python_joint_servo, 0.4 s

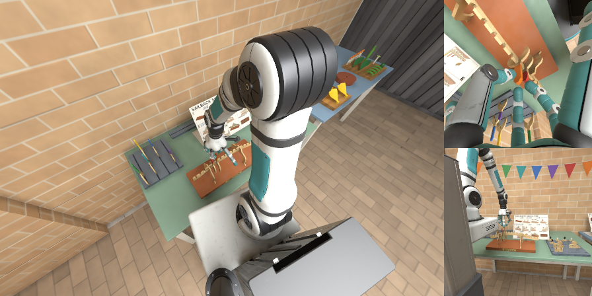R joints 0 9 137 2 34 -103, 416 3 224, 0 2 -100, -19 98 1, 23, tips 0 -20 146, 113 -37 129, 12 16 146, -11 16 147, -112 -36 129. Torso joints 759. Base. Camera 6 157 913, 51 -23 -83, -41 -91 0
arm.servo_j([0.005, 0.160, 2.385, 0.030, 0.591, -1.792])
arm.gripper.move(0.023)
arm.move_thumb(0.000, -0.020, 0.146)
arm.move_index(0.113, -0.037, 0.129)
arm.move_middle(0.012, 0.016, 0.146)
arm.move_ring(-0.011, 0.016, 0.147)
arm.move_little(-0.112, -0.036, 0.129)
torso.move(0.759)
base.move(0.000, 0.000, 0.000)

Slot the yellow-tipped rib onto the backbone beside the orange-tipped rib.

arm.servo_j([0.004, 0.076, 2.371, 0.026, 0.690, -1.787])
arm.move_thumb(0.000, -0.019, 0.147)
arm.move_little(-0.113, -0.036, 0.129)
